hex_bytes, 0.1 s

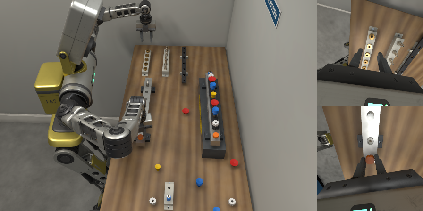R -99 1046 844, 0 100 0, 98 0 18, 26. L -87 982 1535, 0 100 0, 100 0 -6, 44. Base. Camera 1113, -1 71 70, 100 2 0

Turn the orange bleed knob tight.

800800800800800800B0480080080080080080099C800800800
